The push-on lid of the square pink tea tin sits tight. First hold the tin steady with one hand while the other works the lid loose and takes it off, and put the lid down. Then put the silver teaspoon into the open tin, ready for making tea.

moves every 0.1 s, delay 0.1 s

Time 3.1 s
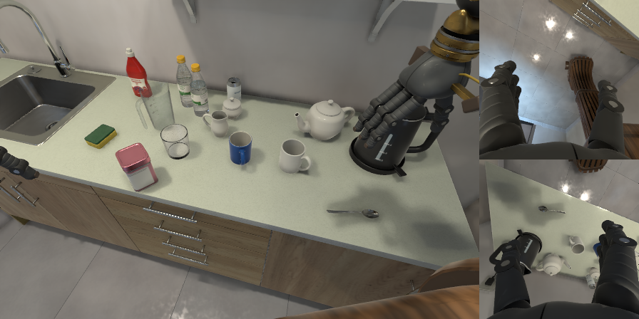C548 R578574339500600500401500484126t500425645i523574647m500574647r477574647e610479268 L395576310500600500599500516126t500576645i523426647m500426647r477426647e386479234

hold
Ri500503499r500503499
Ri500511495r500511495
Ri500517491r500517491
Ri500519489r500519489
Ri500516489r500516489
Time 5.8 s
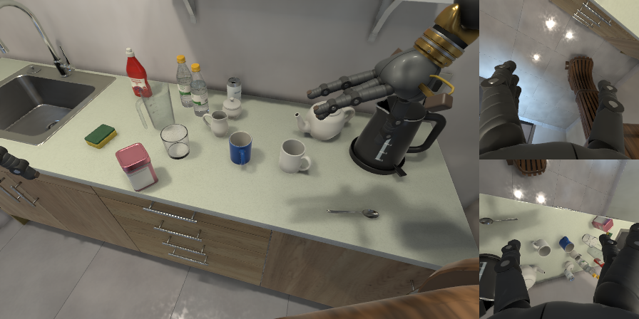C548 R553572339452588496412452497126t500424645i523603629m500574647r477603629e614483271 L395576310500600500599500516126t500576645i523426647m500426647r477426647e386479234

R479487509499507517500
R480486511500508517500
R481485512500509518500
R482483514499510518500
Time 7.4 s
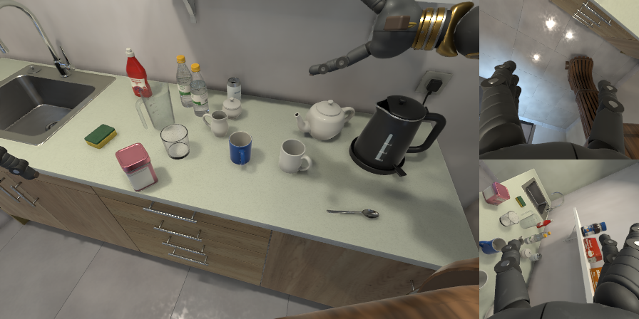C548 R540540372413513547505406535126t500424645i523603629m500574647r477603629e625496275 L395576310500600500599500516126t500576645i523426647m500426647r477426647e386479234

R511469516500509516500
R512465514501508517500
R514462513503508517500
R516460512504508517500
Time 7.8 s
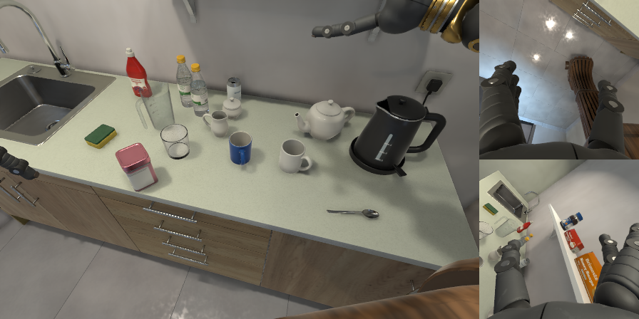C548 R545525379419491558533411532126t500424645i523603629m500574647r477603629e626496274 L395576310500600500599500516126t500576645i523426647m500426647r477426647e386479234

R517458510505508517500
R519457508506508517500
R522458507506509517500
R524460506506509516500
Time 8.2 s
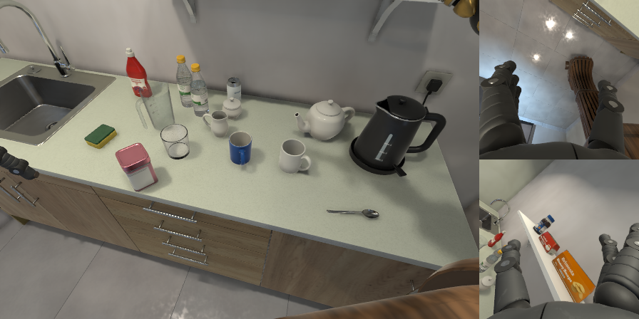C548 R554506384432467566558421520126t500424645i523603629m500574647r477603629e625494272 L395576310500600500599500516126t500576645i523426647m500426647r477426647e386479234

R526461505507509515500
R527463504507510515500
R528467503506510515500
R528470502506510514500
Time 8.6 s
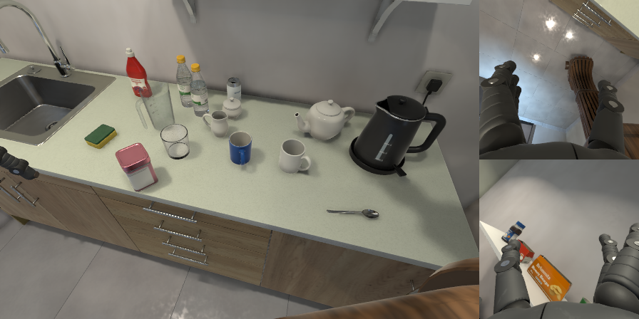C548 R566489386452447570576436504126t500424645i523603629m500574647r477603629e624492270 L395576310500600500599500516126t500576645i523426647m500426647r477426647e386479234

R529472500505510513500
R529475499505510512500
R528479498505510511500
R526481498504510510500
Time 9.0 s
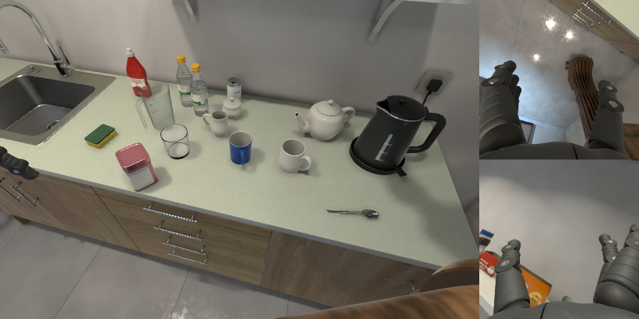C548 R579477387474435571587452487126t500424645i523603629m500574647r477603629e624491268 L395576310500600500599500516126t500576645i523426647m500426647r477426647e386479234

R525484498503509510500
R523486497503508509500
R521488496503508508500
R520490496502507507500
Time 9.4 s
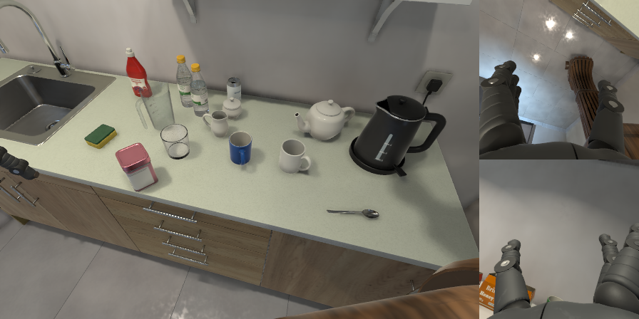C548 R591470386493429570590465473126t500424645i523603629m500574647r477603629e623489267 L395576310500600500599500516126t500576645i523426647m500426647r477426647e386479234

R518492496501506506500
R515493497502506506500
R513494497502505505500
R510496498501504503500
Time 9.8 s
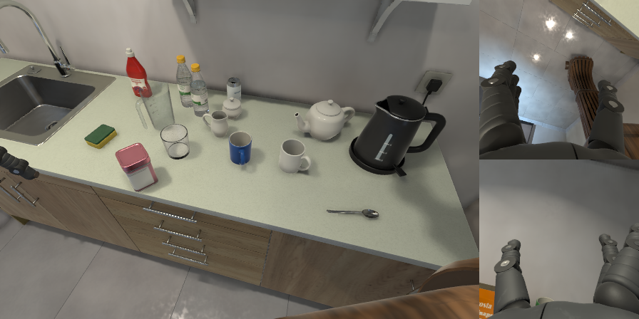C548 R598467384507427568590474464126t500424645i523603629m500574647r477603629e622489266 L395576310500600500599500516126t500576645i523426647m500426647r477426647e386479234

R507497498500503503500
R505498498500502502500
R503498498
hold
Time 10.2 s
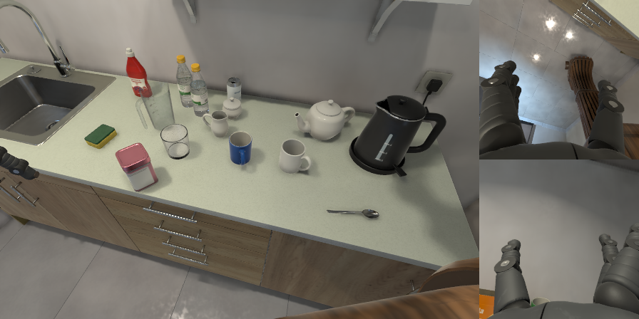C548 R601466384512427568589477461126t500424645i523603629m500574647r477603629e622488265 L395576310500600500599500516126t500576645i523426647m500426647r477426647e386479234

hold
L500500500
hold
R500500500
R500501500
R500502501
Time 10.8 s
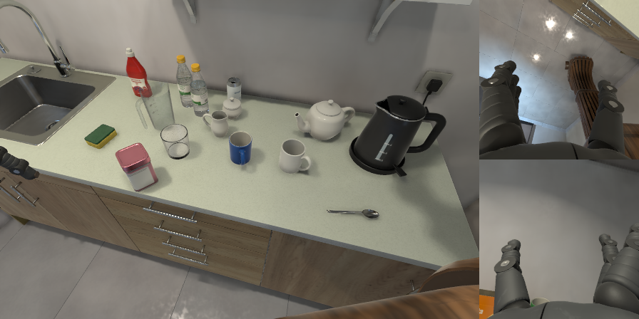C548 R602465384512427568589477461126t500424645i523603629m500574647r477603629e623488265 L395576310500600500599500516126t500576645i523426647m500426647r477426647e386479234

R499504502498499499500
R498507502497498498500
R498510503497497498500
R497513504496497497500
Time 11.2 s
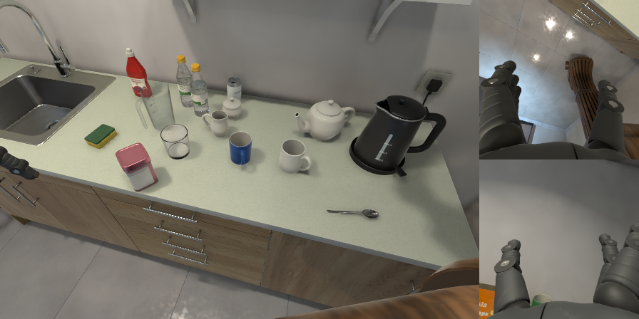C548 R601468385509429570589475463126t500424645i523603629m500574647r477603629e624490265 L395576310500600500599500516126t500576645i523426647m500426647r477426647e386479234

R496515505495497496500
R494517506495496496500
R493520506494495495500
R492524505493494494500
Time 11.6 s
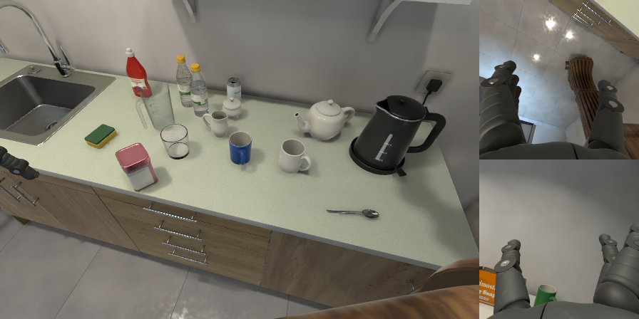C548 R598475387501434575590467470126t500424645i523603629m500574647r477603629e628494265 L395576310500600500599500516126t500576645i523426647m500426647r477426647e386479234

R490526504493494493500
R489528504493493492500
R487530503493493491500
R485532502493493491500
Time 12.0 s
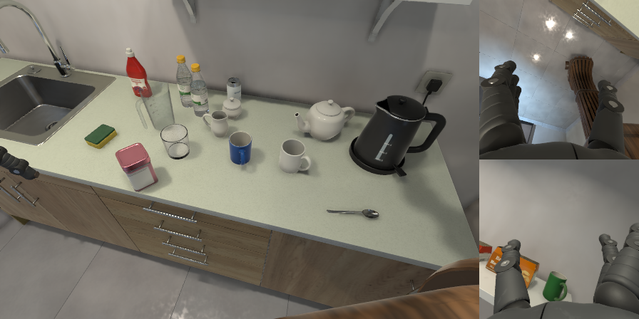C548 R593488390486443581587454483126t500424645i523603629m500574647r477603629e635504265 L395576310500600500599500516126t500576645i523426647m500426647r477426647e386479234

R483534501493492490500
R482537500493492489500
R481539498494492488500
R479540496494492488500
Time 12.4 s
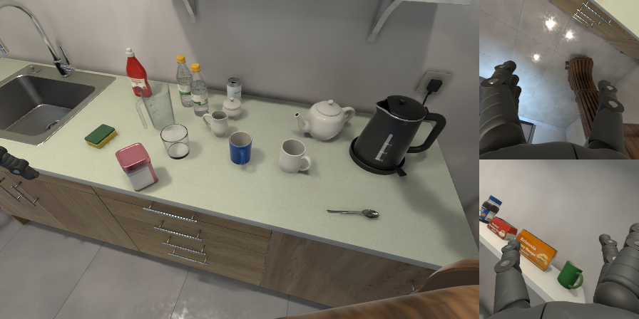C548 R585504390469456584580440498126t500424645i523603629m500574647r477603629e641518265 L395576310500600500599500516126t500576645i523426647m500426647r477426647e386479234

R478541495494493487500
R478542494495493486500
R477543492495493486500
R477543492495493485500
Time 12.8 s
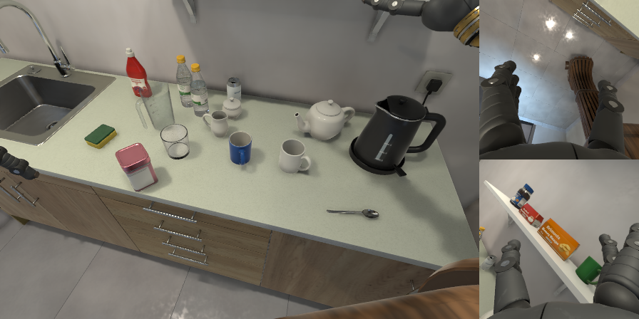C548 R575523387452470583566425511126t500424645i523603629m500574647r477603629e645534265 L395576310500600500599500516126t500576645i523426647m500426647r477426647e386479234

R478543492496493484500e501544501
R478543491497494484500e498547501
R479542491498495485500
R479542492498496484500
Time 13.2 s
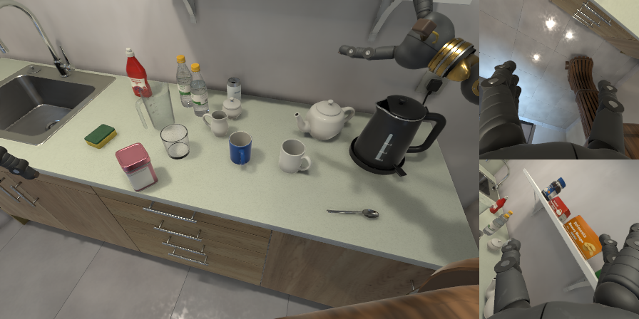C548 R565543384440487579545413520126t500424645i523603629m500574647r477603629e646554265 L395576310500600500599500516126t500576645i523426647m500426647r477426647e386479234

R480540492498497484500
R482538493498498484500
R484537494498498484500
R486535495499499485500
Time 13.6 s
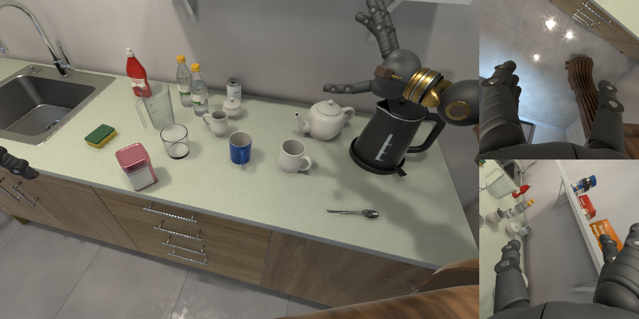C548 R557561381436504577522405523126t500424645i523603629m500574647r477603629e642574266 L395576310500600500599500516126t500576645i523426647m500426647r477426647e386479234

R488533496499500485500
R490531497499501486500
R491528498499502487500
R492526498498503487500
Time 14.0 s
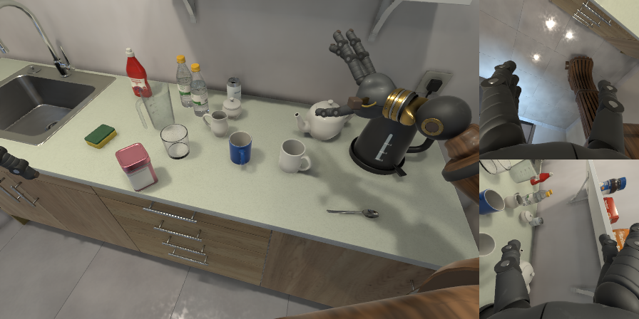C548 R552576379439519577501403524126t500424645i523603629m500574647r477603629e635591267 L395576310500600500599500516126t500576645i523426647m500426647r477426647e386479234

R494523499498503487500
R495520499498504489500
R496519499498504490500
R498517499497504490500
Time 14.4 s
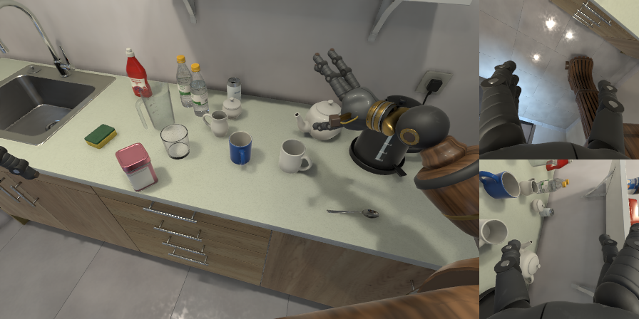C548 R549587379448531579485405527126t500424645i523603629m500574647r477603629e625605269 L395576310500600500599500516126t500576645i523426647m500426647r477426647e386479234

R499515499497504491500
R499513498498505492500
R499512498498505493500
R500510498497504494500
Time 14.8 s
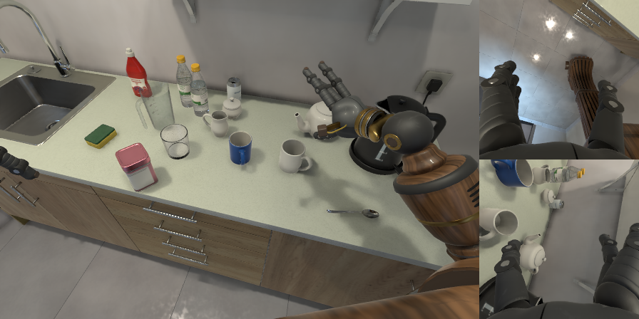C548 R549594378458540581474409532126t500424645i523603629m500574647r477603629e614615270 L395576310500600500599500516126t500576645i523426647m500426647r477426647e386479234

R500508498497504495500
R500507498497504495500
R501507498497503496500
R501506498498503497500
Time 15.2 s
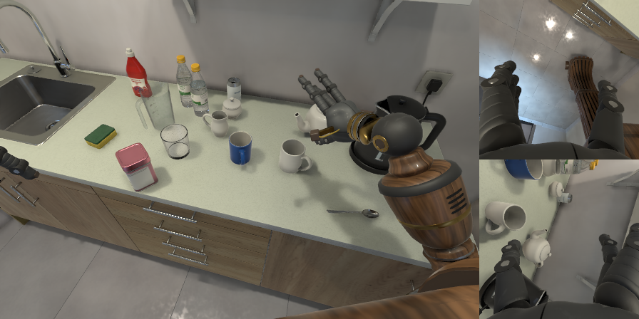C548 R549598378466547582469412537126t500424645i523603629m500574647r477603629e606621271 L395576310500600500599500516126t500576645i523426647m500426647r477426647e386479234

R501504497498503497500
R500503498
R500502499499501499500
R500501499499501499500
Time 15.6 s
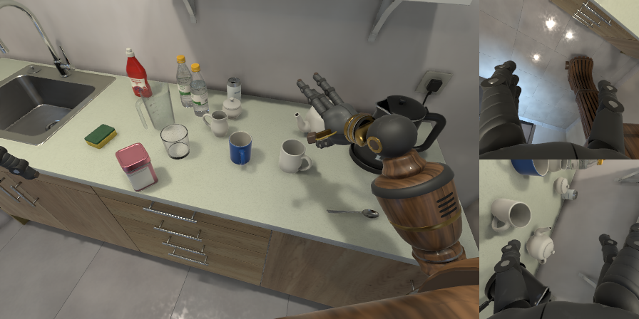C548 R550600377470550582467414540126t500424645i523603629m500574647r477603629e601623271 L395576310500600500599500516126t500576645i523426647m500426647r477426647e386479234

hold
hold
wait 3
R501499499
hold
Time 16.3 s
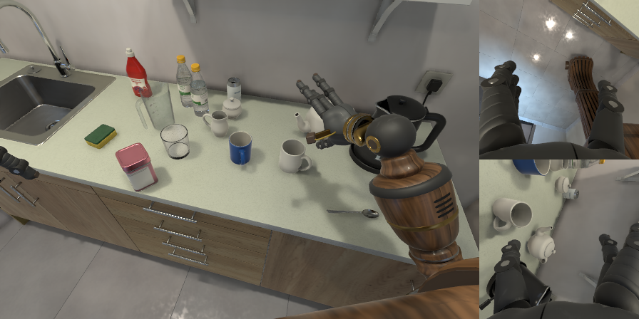C548 R550600377471550581467415541126t500424645i523603629m500574647r477603629e600624271 L395576310500600500599500516126t500576645i523426647m500426647r477426647e386479234

hold
hold
hold
L502501500500499498500
L505503500500497496500
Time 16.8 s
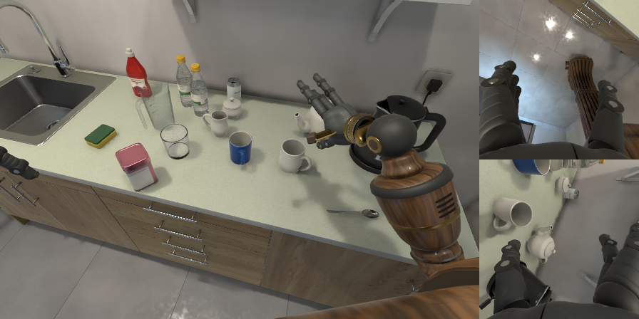C548 R550600377471550581467415541126t500424645i523603629m500574647r477603629e601624271 L395576310500600500599500516126t500576645i523426647m500426647r477426647e386479234

L507506501500496494500
L510507502500495492500
L512508502500493489500
L515510503500491487500
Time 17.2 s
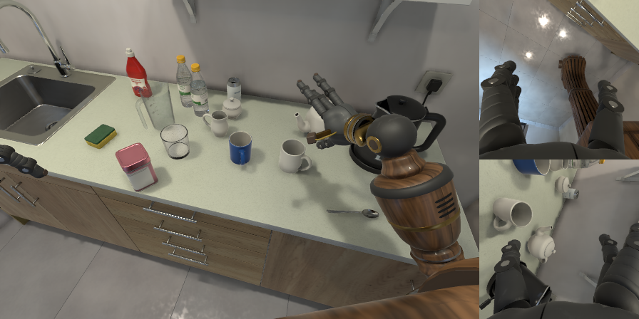C548 R550600377471550581467415541126t500424645i523603629m500574647r477603629e601624271 L399578311509600500597491521126t500576645i523426647m500426647r477426647e383481235

L517510504500489485500
L519510505499487483500
L520509506498485481500
L520508507497484479500
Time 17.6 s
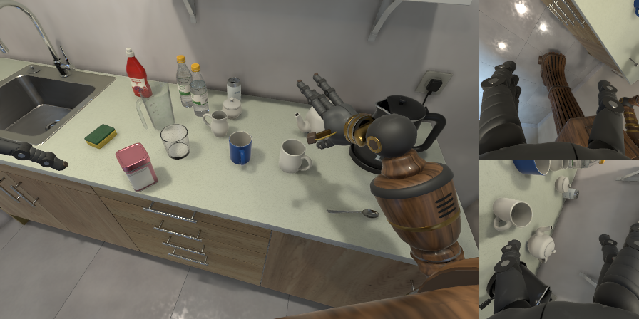C548 R550600377471550581467415541126t500424645i523603629m500574647r477603629e601624271 L407583313531595503588470537126t500576645i523426647m500426647r477426647e377488235

L520507509497482478500
L518506511496480477500
L516504513494479475500
L513503515493477474500
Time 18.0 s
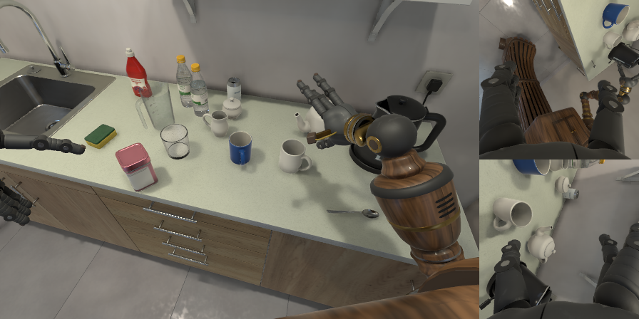C548 R550600377471550581467415541126t500424645i523603629m500574647r477603629e601623271 L416586317559580511560448560126t500576645i523426647m500426647r477426647e368499235

L509503517492475473500
L504503517490474472500
L498504518488473471500
L491506519487473471500
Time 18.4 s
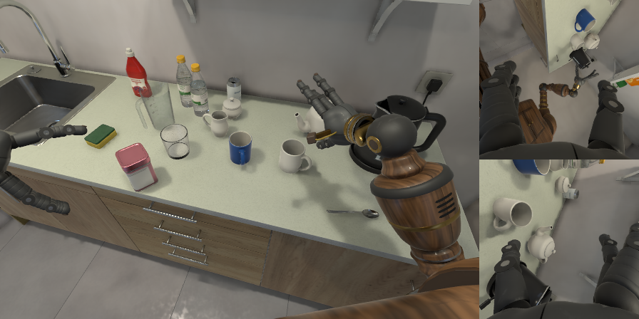C548 R550600377471551581467415541126t500424645i523603629m500574647r477603629e601623271 L420587324579553529509442581126t500576645i523426647m500426647r477426647e360514234

L484509519486472470500
L479514518484471470500
L473519515482471469500
L468525511481472468500
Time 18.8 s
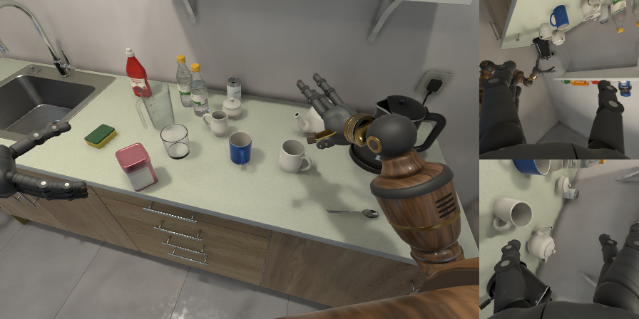C548 R550600377471551581467415541126t500424645i523603629m500574647r477603629e601623271 L414590333579525556451471582126t500576645i523426647m500426647r477426647e354533228

L465531506481472468500
L463538502480472468500e500542475
L461543496480472468500
L462549489479473468500e506536473
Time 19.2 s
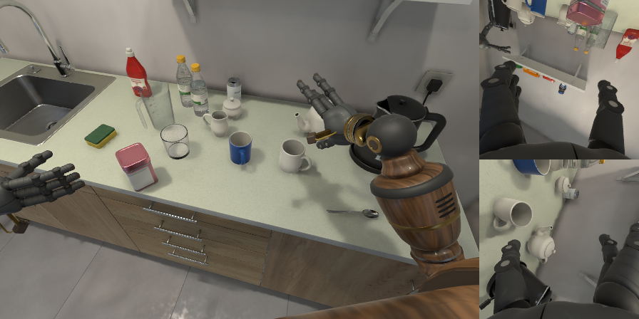C548 R550600377471551581467415541126t500424645i523603629m500574647r477603629e601623271 L398604337558511581420526554126t500576645i523426647m500426647r477426647e353551218

L465553483479474468500e509536471
R500500500 L468555478480475468500e511534471
L472555475481476468500
L480552476481477467500
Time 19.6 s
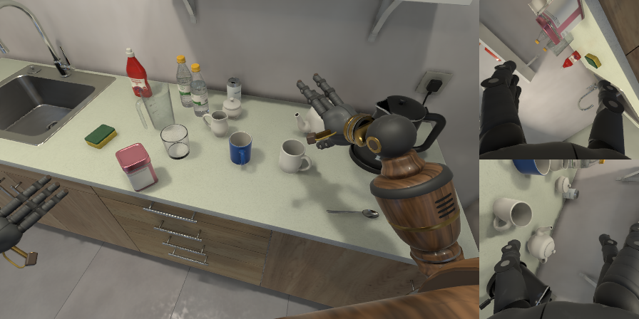C548 R550600377471550581467415541126t500424645i523603629m500574647r477603629e600624271 L381627330528517594434575506126t500576645i523426647m500426647r477426647e357567206

L489545481481479465500
L500534490482483466500
L508521500485488469500
L514512506488491472500
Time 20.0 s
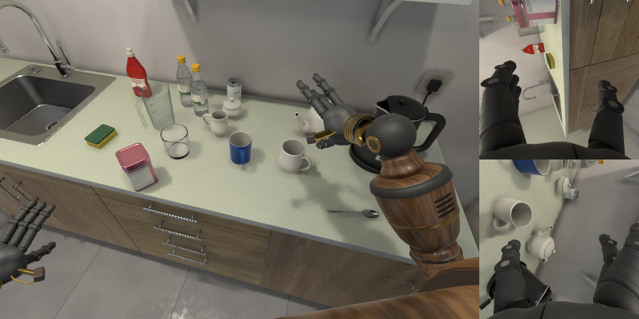C548 R550600377471550581467415541126t500424645i523603629m500574647r477603629e600624271 L376647322511534593484593468126t500576645i523426647m500426647r477426647e363580197

L516506508489494475500
L518502509491496478500
L518499508492497480500
L518497507493498481500
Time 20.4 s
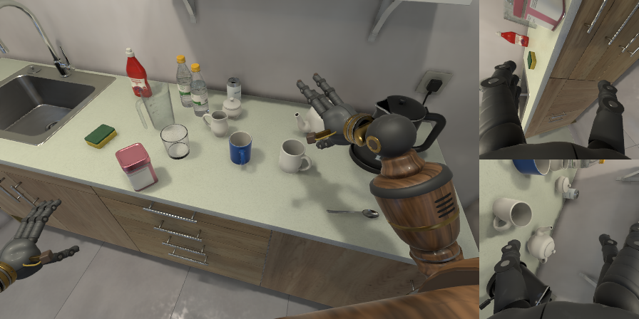C548 R550600377471550581467415541126t500424645i523603629m500574647r477603629e600624271 L383651325517544588525585453126t500576645i523426647m500426647r477426647e367589196

L518496506493498483500
L517496505494499485500
L515496505495500488500
L513496504496500490500
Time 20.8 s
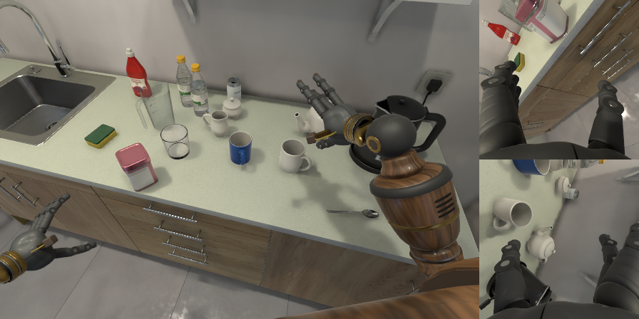C548 R550600377471550581467415541126t500424645i523603629m500574647r477603629e600624271 L391650328527547584547570446126t500576645i523426647m500426647r477426647e370594198

L510496503497500492500
L508497501498500494500
L505498501499500496500
L503499500499500498500
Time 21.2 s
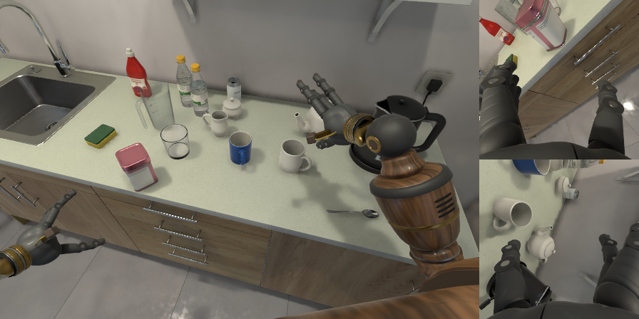C548 R550600377471550581467415541126t500424645i523603629m500574647r477603629e600624271 L396649329533547582556560443126t500576645i523426647m500426647r477426647e371597199

hold
hold
hold
L498500504499501498500t500492500i500508500m500508500r500508500
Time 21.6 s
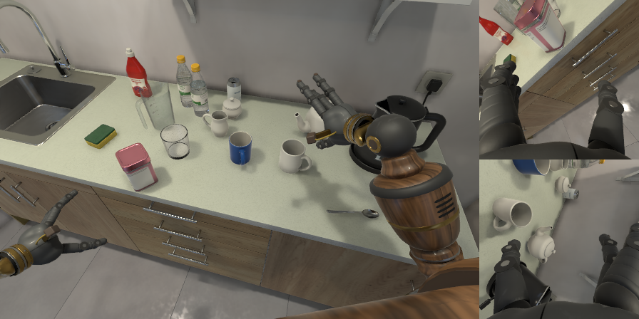C548 R550600377471550581467415541126t500424645i523603629m500574647r477603629e600624271 L396649329533547582557559443126t500576645i523426647m500426647r477426647e371597199

L496502510497501496500t500488500i500512500m500512500r500512500
L494504518495502493500t500489500i500511500m500511500r500511500
L492505526493503489500t500493502i500502501m500502501r500502501
L491505533491505486500t500502500i500502500m500502500r500502500
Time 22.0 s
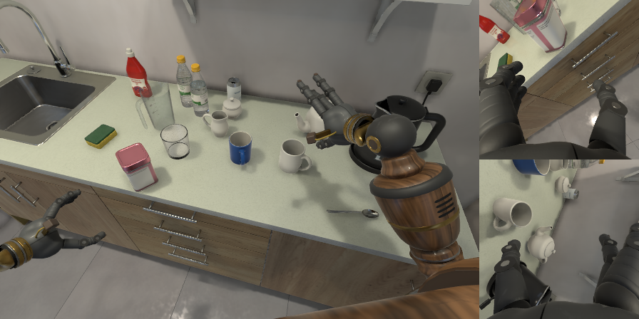C548 R550600377471550581467415541126t500424645i523603629m500574647r477603629e600624271 L395650334538548579559553439111t500565645i523437647m500437647r477437647e374603204

L492504537490507483500t500500499
L494503537491507482500i500502499m500502499r500502499
L496502536492507482500t500495500i500501500m500501500r500501500
L497501532492507483500t500500499i500500499m500500499r500500499
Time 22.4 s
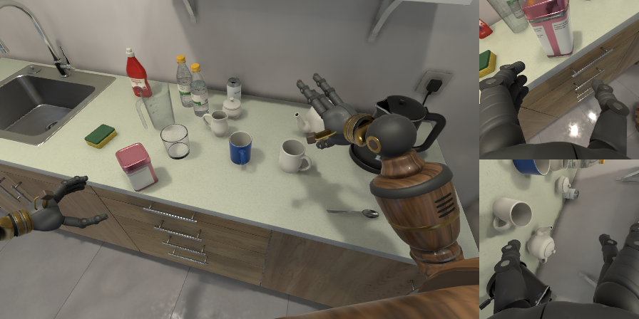C548 R550600377471550581467415541126t500424645i523603629m500574647r477603629e600624271 L392652349557546568564528428108t500565645i523439647m500439647r477439647e383616227

L498499528492507484500t500494501i500503500m500503500r500503500
L500499522494506487500t500500499i500499500m500499500r500499500
L502499515496504491500i500499500m500499500r500499500
L501499508497502495500
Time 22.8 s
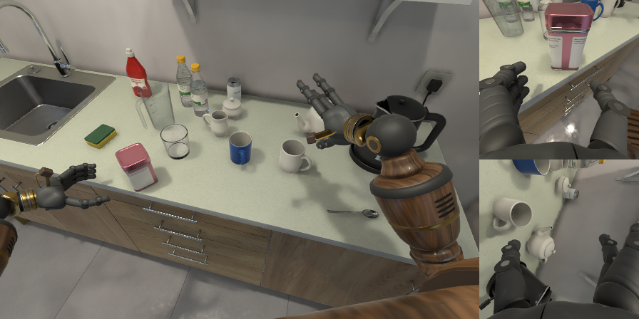C548 R550600377471550581467415541126t500424645i523603629m500574647r477603629e600624271 L392651361574536557559505420103t500561645i523440647m500441647r477441647e389615254

Lt500501500
L500499500
hold
hold
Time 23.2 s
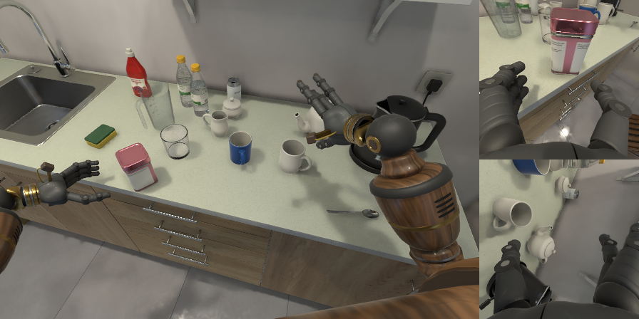C548 R550600377471550581467415541126t500424645i523603629m500574647r477603629e600624271 L392651364577534554558500418106t500563645i523439647m500439647r477439647e390613260

Lt500499500i500501500m500501500r500501500
L504501498501500498500t500496500
L509501497503500496500t500493501i500503500m500503500r500503500
L516501499504499495500t500499500i500501500m500501500r500501500
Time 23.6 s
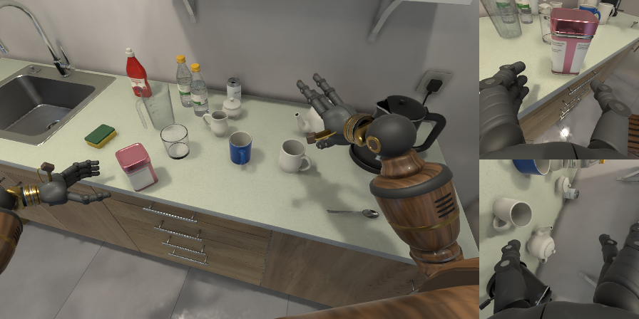C548 R550600377471550581467415541126t500424645i523603629m500574647r477603629e600624271 L393651363577533555558500418104t500562645i523440647m500440647r477440647e391613259

L522501502504499494500
L527502508503500495500
L531501515502500497500t500502500
L531501519
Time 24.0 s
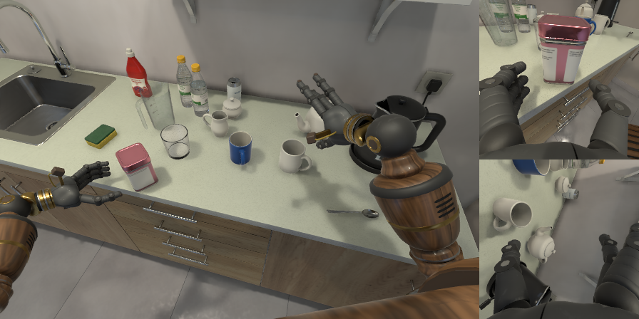C548 R550600377471550581467415541126t500424645i523603629m500574647r477603629e600624271 L402652365579524557558500419101t500560645i523441647m500441647r477441647e395617258

L528501519t500497500i500504500m500504500r500504500
L523501516t500488500i500512500m500512500r500512500
L519501513t500488500i500512500m500512500r500512500
L514500510t500491500i500512500m500512500r500512500
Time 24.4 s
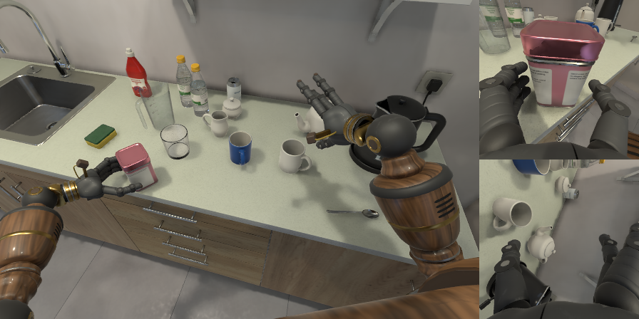C548 R550600377471550581467415541126t500424645i523603629m500574647r477603629e600624271 L414653373579523557559500419094t500557645i523445647m500445647r477445647e402619263

L510501507t500494500i500510500m500510500r500510500
L506501504t500495500i500505500m500505500r500505500
L503500502t500499500i500501500m500501500r500501500
R497500501499500501500 Lt500485500i500507500m500507500r500507500
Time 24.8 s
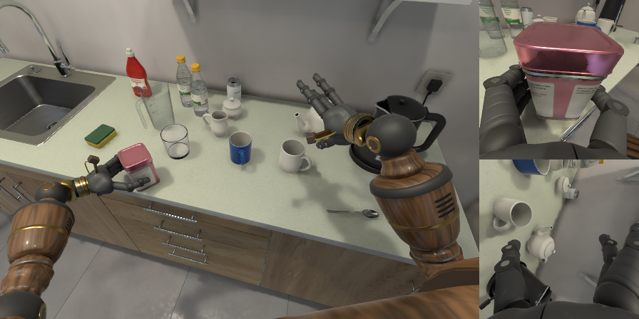C548 R550600377471550581467415541126t500424645i523603629m500574647r477603629e600624271 L419653376579523557559500419078t500551645i523456647m500456647r477456647e405619266

R493501503496500502500t500504500m500496500 L500500500t500471497i500514499m500514499r500514499
R485502508491499505500t500512500m500488500 Lt500468496i500516499m500516499r500516499
R476504513486498507500t500509503i500498502m500488504r500498502 Lt500466494i500521497m500521497r500521497
R464504516481496509500t500501499i500500501m500500499r500500501 L500499500t500465493
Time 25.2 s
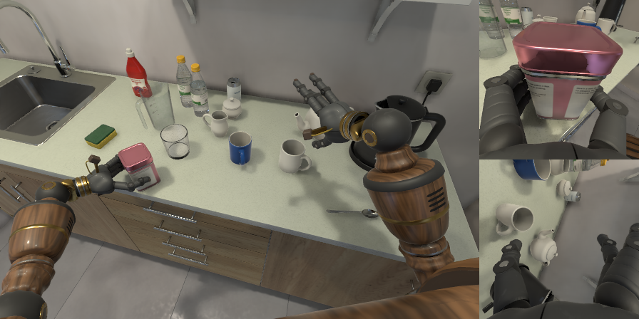C548 R545601379467556576471418549116t500432646i523603629m500565647r477603629e588626280 L419653377579523557559500419075t500549645i523457647m500457647r477457647e405619267

R453503518477494510500t500501499m500499499 L500497500
R448501517475493510500m500501498 L500493500
R447499516475493509500t500503499m500498499 L502486501
R448498514475493508500t500504501m500493501 L510479502501503499500
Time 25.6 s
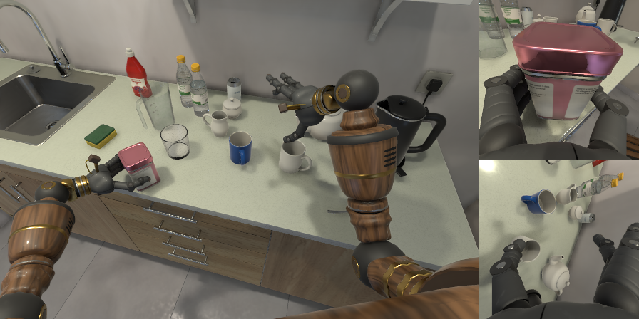C548 R527603385454571553476433570113t500433645i523602630m500564647r477602630e568622295 L420652376579523557559500419075t500549645i523457647m500457647r477457647e406620265

R449499513476494507500t500518503i500498501m500472502r500498501 L520473503501506499500
R451499512477495506500t500503501i500501499m500494501r500501499 L531471505501508500500
R453499511477495505500t500498498i500503497m500508498r500503497 L539471507500509500500
R457499508479495503500t500493498i500504496r500504496 L543472509500510500500
